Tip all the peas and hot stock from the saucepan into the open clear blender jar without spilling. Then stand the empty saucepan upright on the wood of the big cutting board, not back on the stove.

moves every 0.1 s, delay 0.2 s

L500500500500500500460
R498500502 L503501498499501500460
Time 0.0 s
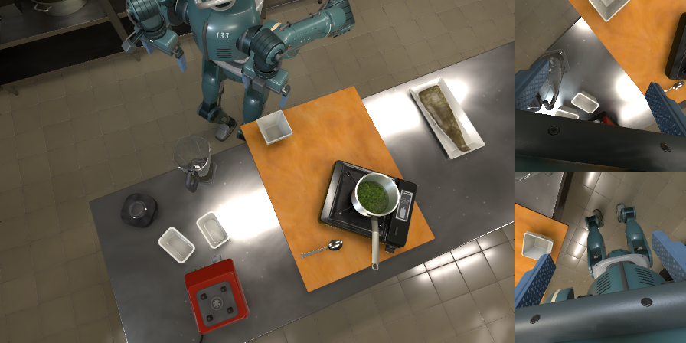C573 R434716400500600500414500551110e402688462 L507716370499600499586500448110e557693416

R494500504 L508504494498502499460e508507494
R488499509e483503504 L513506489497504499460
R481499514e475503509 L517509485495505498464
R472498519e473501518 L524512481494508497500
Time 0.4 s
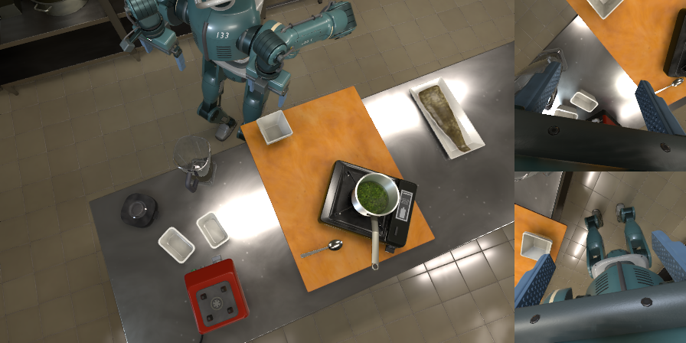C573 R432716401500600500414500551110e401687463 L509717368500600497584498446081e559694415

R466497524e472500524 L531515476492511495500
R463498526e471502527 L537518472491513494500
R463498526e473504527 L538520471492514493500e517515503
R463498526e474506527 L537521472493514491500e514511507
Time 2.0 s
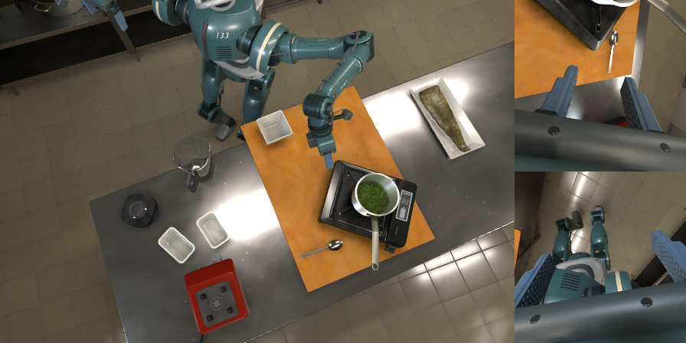C573 R387714434500600501414500551110e372694497 L558747328529585457508453412050e581719412

L514514482500513487500
L513514483501512486500
L512513484501512486500
L511513484502512486500
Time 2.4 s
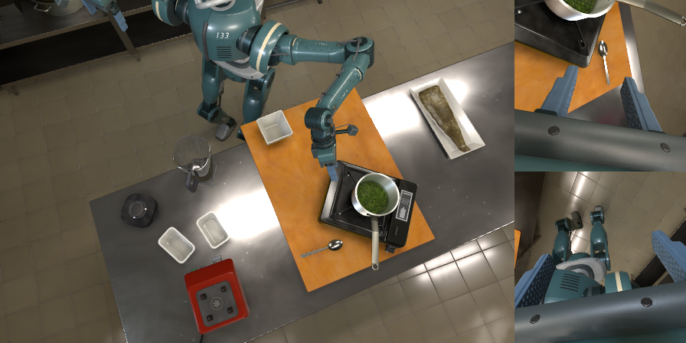C573 R387714433500600501414500551110e372694497 L564754320537579451481454413050e583724410

L510512484502512486500
L509513484502511485500
L508512484502511485500
L508511484503511485500
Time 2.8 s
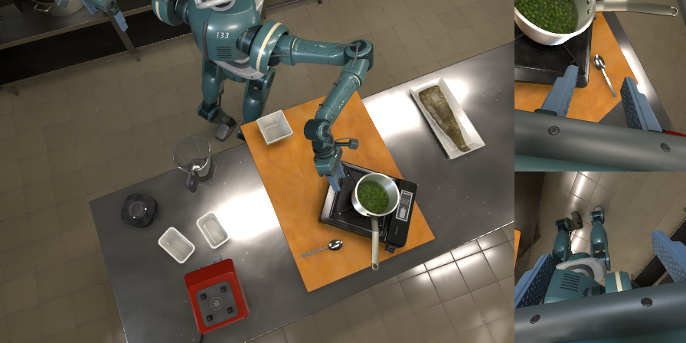C573 R387714433500600501414500551110e372694497 L569759313544571445456464418050e582725408

L507510485503510485500
L506510485503510484500
L505510485503509484500
L505510485503509484500
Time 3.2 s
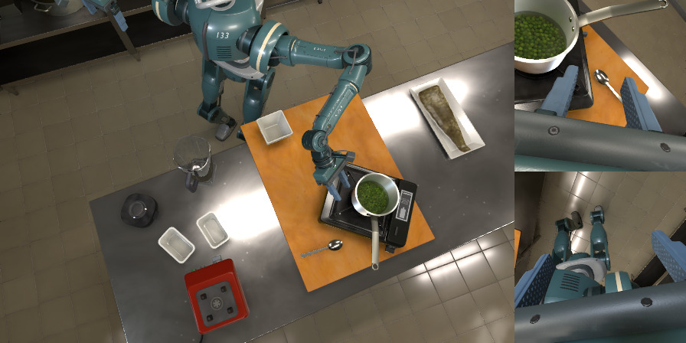C573 R387714433500600501414500551110e372694497 L572764306551563441437479425050e581725404

L505510486504508484500
L505509487505508484500
L504508487505508483500
L504508487504507483500
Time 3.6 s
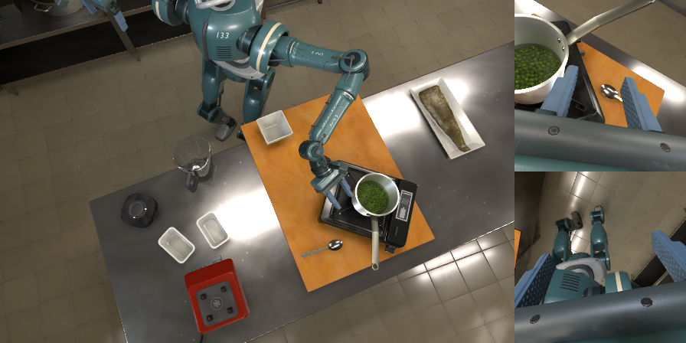C573 R387714434500600501414500551110e372694497 L574769299557553437426501433050e578726400

L504508488505506483500
L504508488505505483500
L503507488505505483500
L503508489506504483500
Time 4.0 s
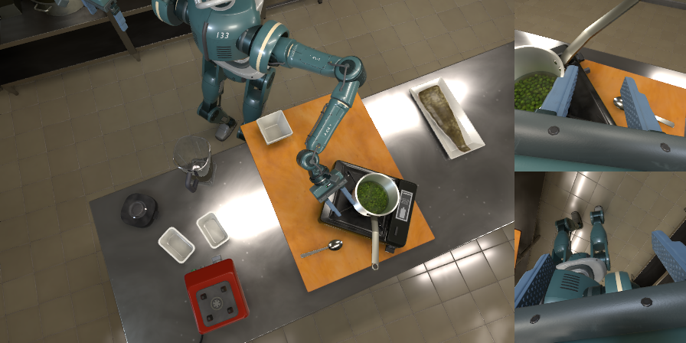C573 R387714433500600501414500551110e372694497 L576772294563542435423525442050e575726394

L504507490506504483500
L504507490506504483500
L504507491507503483500
L504506492507502483500
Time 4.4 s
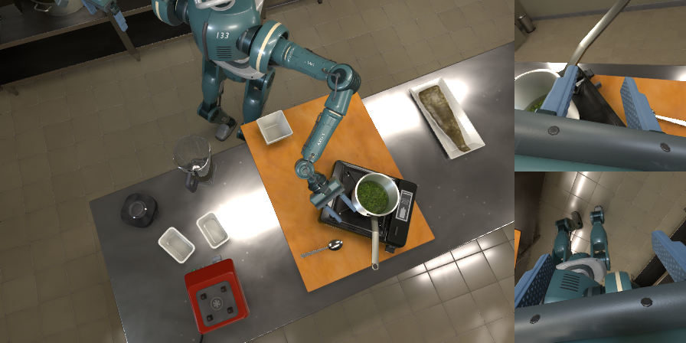C573 R387714433500600501414500551110e372694497 L578776289569530434429550449050e569726387

L504506493506501483500
L504507493506500482500
L505507494507500482500
L505506494508500483500
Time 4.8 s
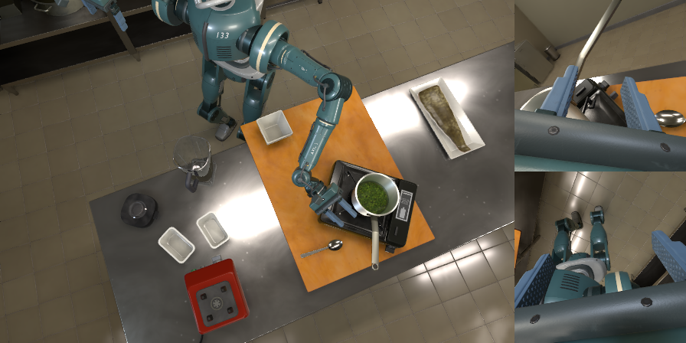C573 R387714434500600501414500551110e372694497 L580779286574518435444571457050e562726380

L506506495507499483500
L505506497507498483500
L505506497507498483500
L505505498506498485500
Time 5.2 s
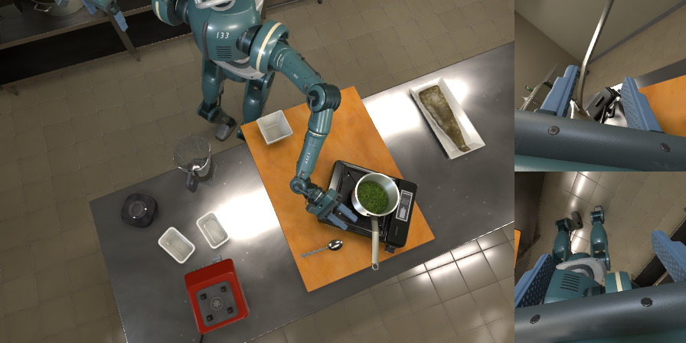C573 R387714434500600501414500551110e372694497 L582782283577504437466587465050e553729373

L505505499506497486500
L505504499505497489500
L503502499503498492500
L502501500502499496500
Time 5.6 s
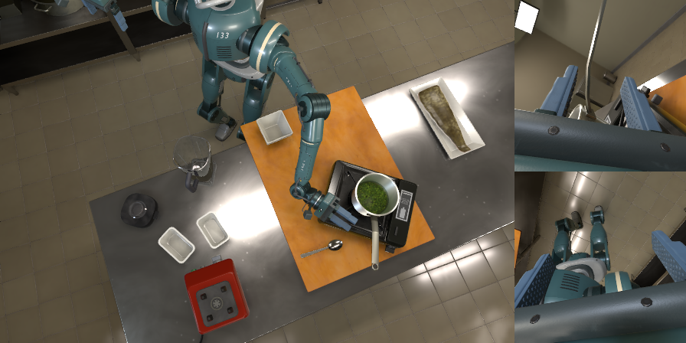C573 R387714434500600501414500551110e372694497 L584784282579492440488595473050e546734368

hold
hold
hold
L499499500
L499496500499501500500
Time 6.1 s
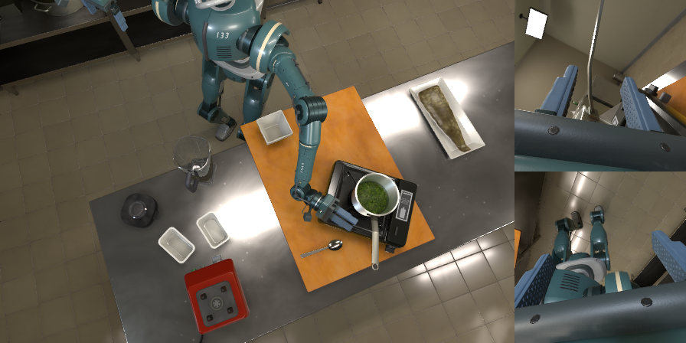C573 R387714434500600501414500551110e372694497 L585784282580490441494597475050e544736367

L499490501
L498483501498502501500
L497477502497503502500
L497474504496503502500
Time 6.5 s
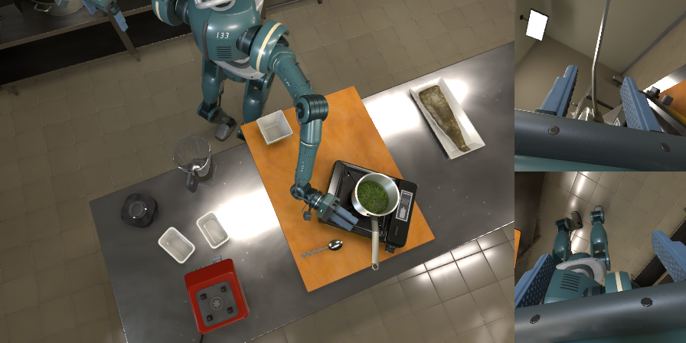C573 R387714433500600501414500551110e372694497 L584781282579489440493596474050e544734367

L497471506496504502500
L497469508496504503500
L498469510495504503500
L498471511495504503500
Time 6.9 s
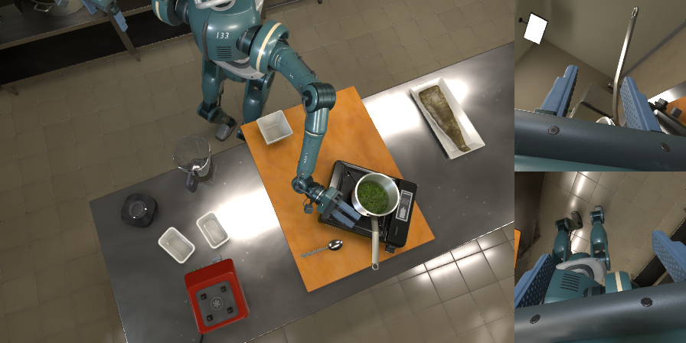C573 R387714433500600501414500551110e371694497 L583769284576488436488594469050e548726372

L498474512495504503500e515483521
L498478512496503503500e515487520
L498482511496503503500e513490517
L498486509497503503500e510492514
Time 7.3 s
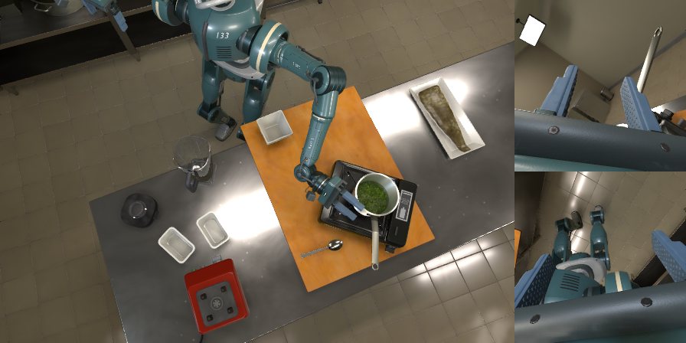C573 R387714433500600501414500551110e372694497 L582757289572487432482591463050e554716381

L499491507498502502500e507495510
L499495504e504498505
L500498501499500500500
hold
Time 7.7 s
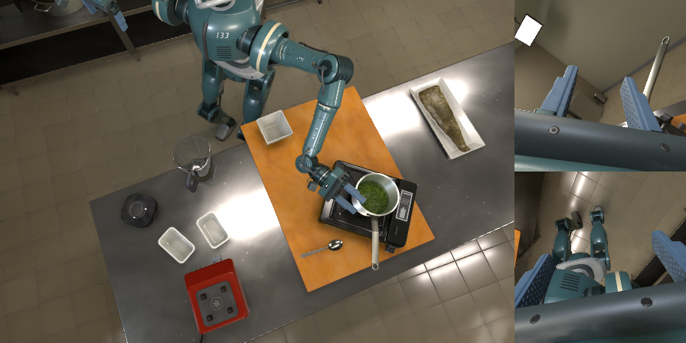C573 R387714434500600501414500551110e372694497 L581752293570487430477589461050e559713388

L500500500
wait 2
Le511509503
Le522518506
Le526523507
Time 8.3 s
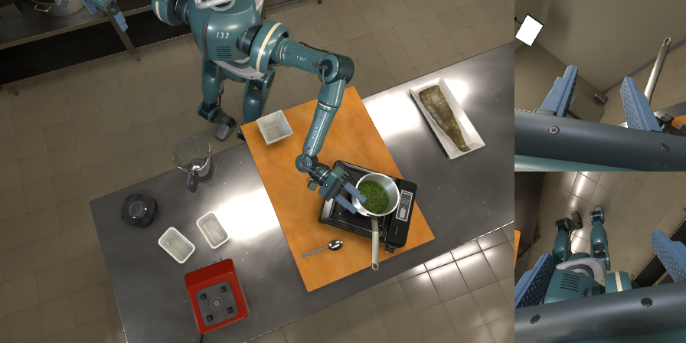C573 R387714434500600501414500551110e371694497 L581752293570487430477589460050e560713388

L500500499e524525507
Le523528507
Le520528506
L500500500e518529506
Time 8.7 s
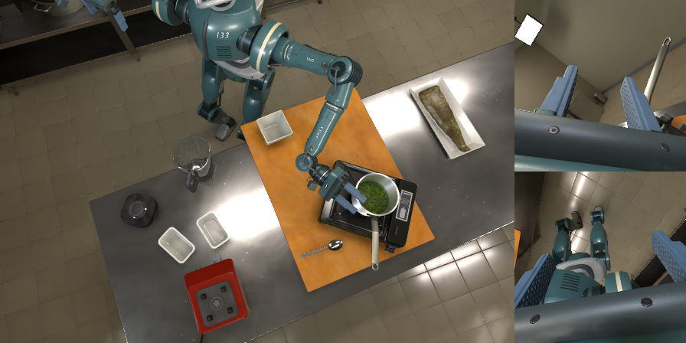C573 R387714434500600501414500551110e371694497 L581752293570487430477589460050e570722391

Le516530505
Le514530505
Le511527505
Le507526502
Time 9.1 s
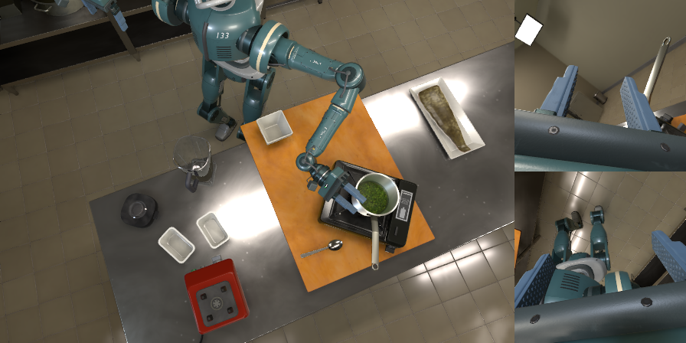C573 R387714434500600501414500551110e372694497 L581752293571487430477589460050e578735393

L499500500e506522503
Le504518502
Le503513502
Le502511501
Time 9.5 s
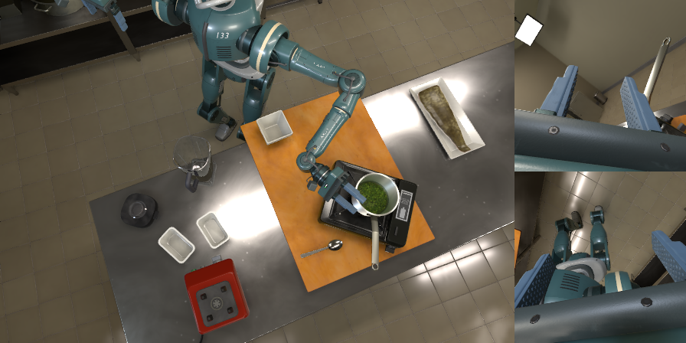C573 R387714433500600501414500551110e372694497 L581752293571487430477589460050e581746394

hold
Le501507500
L500500500
Re500499500 Le501506501
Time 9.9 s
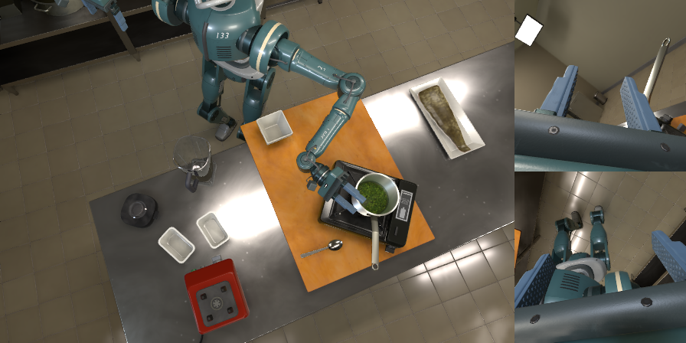C573 R387714433500600501414500551110e372694497 L581752293570487430477589460050e582750395

hold
hold
Le501503500
hold
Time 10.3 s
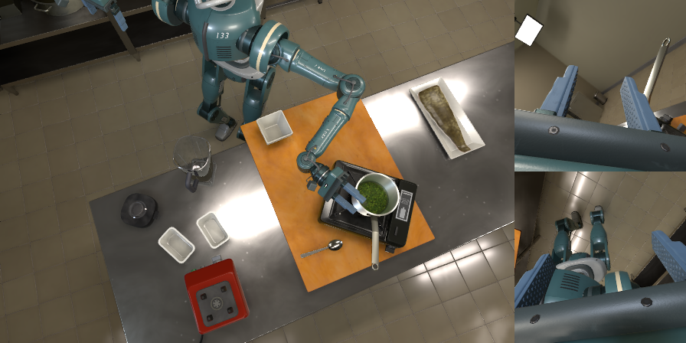C573 R387714433500600501414500551110e372694497 L581751293570487430477589460050e582752395

L500501499500500500494
L501504498501500499500
L503511496502498499500
L505518493503497498500
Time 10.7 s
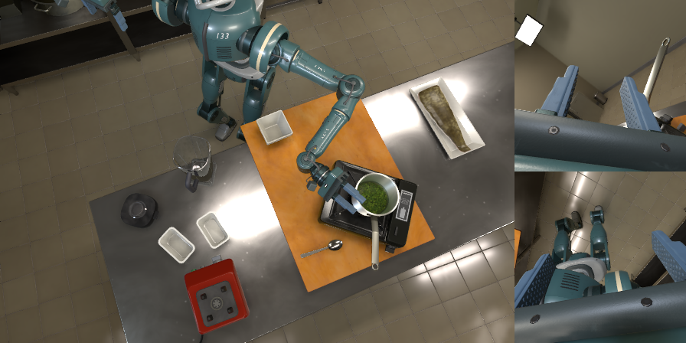C573 R387714433500600501414500551110e372694497 L581752293571487430477589460045e582753395

L507524489504496497500e494512489
L508529487505495496500e491514486
L508532487506495496500e489514484
L508533486506495496500e487514484
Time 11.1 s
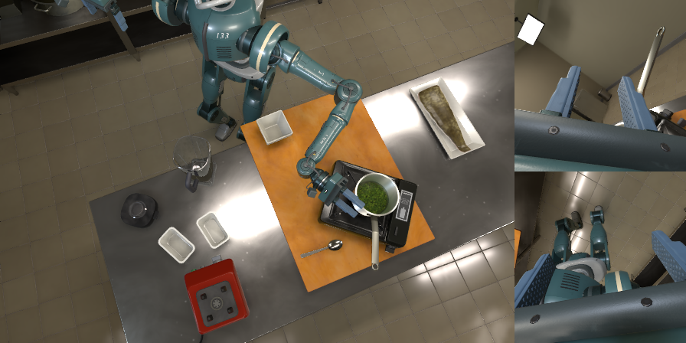C573 R387714433500600501414500551110e372694497 L583759290573488433482591463044e580757392

L510531486506494496500
L511530486506495497500
L512524486505496497500
L514515487503497498500
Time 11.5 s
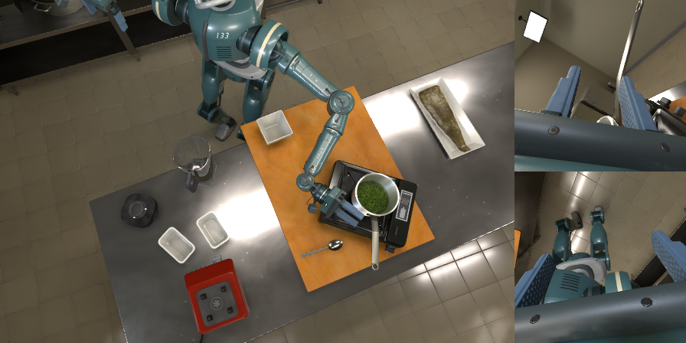C573 R387714433500600501414500551110e372694497 L587773284578489438490595470044e574764385

L516507487
L518501487501500500500
L518498487
L517498487
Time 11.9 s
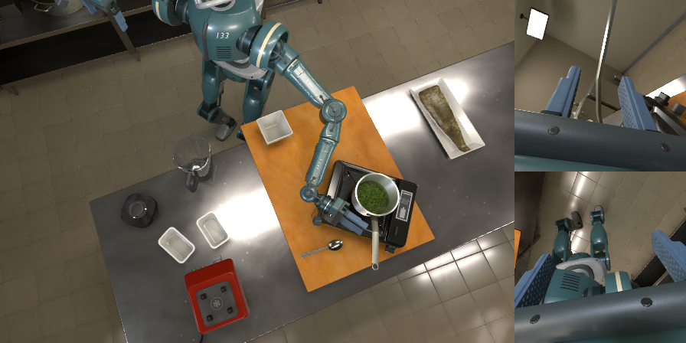C573 R387714433500600501414500551110e372694497 L593780278580489441494597474044e569769380

L517497487
L517497487
L515498489
L511499492
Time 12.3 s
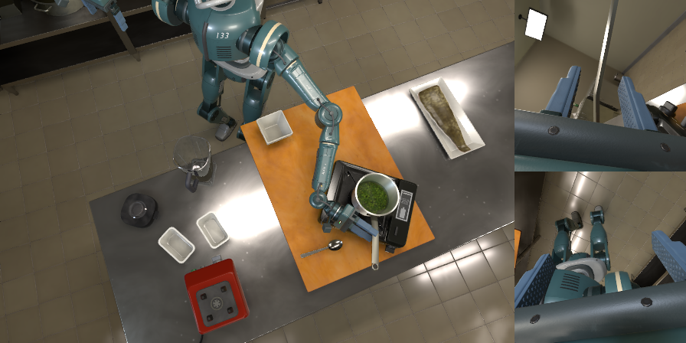C573 R387714433500600501414500551110e372694497 L601779272580490441494597475044e565770378

L506499496
hold
hold
L500500500500500500460
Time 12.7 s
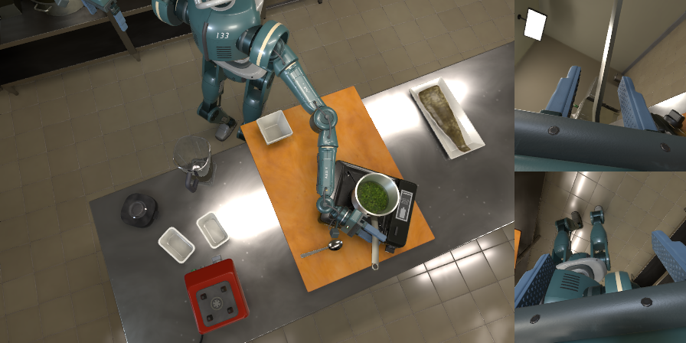C573 R387714433500600501414500551110e372694497 L606779268580490441494597475044e561771375

L500500500500500500460
L500500500500500500462
hold
hold
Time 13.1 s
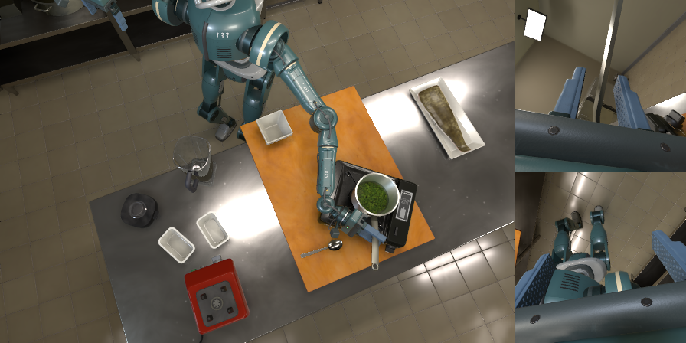C573 R387714433500600501414500551110e372694497 L606779268580490441494597475030e561771375

hold
hold
hold
hold
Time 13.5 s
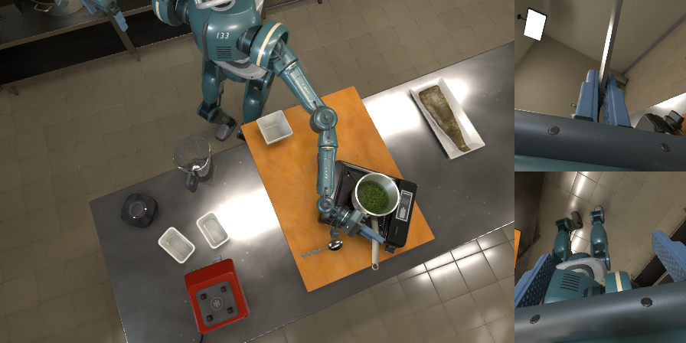C573 R387714433500600501414500551110e372694497 L606779268580489441494597475007e561771375

hold
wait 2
L500498499
hold
L500499500
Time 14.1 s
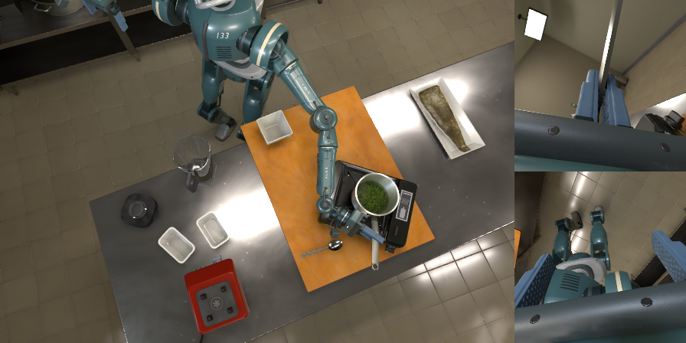C573 R387714433500600501414500551110e372694497 L606779268580489441494597474007e561771375

hold
hold
L501496500
L500491500
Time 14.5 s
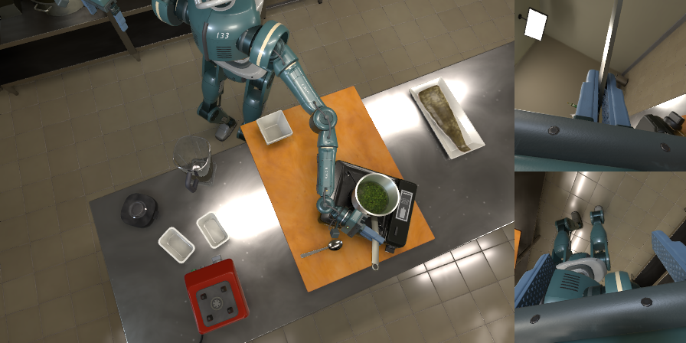C573 R387714433500600501414500551110e372694497 L606778268580489441494596474007e561771375

L498483500
L496476500
L487473499504502498500
L476476497504505498500
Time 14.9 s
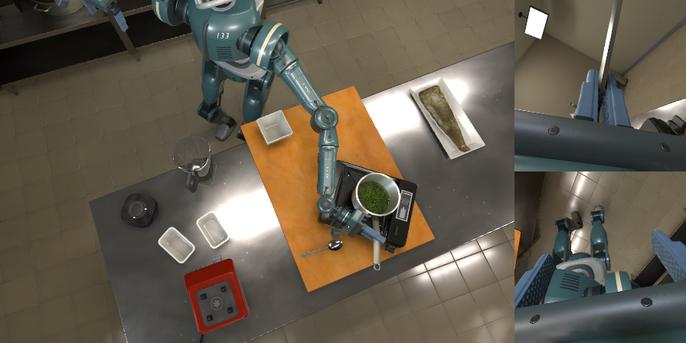C573 R387714433500600501414500551110e372694497 L606774268580489441493596472007e561770375

L464482496503506499500
L455487495502507499500
L448490495502508499500
L445490495503509499500
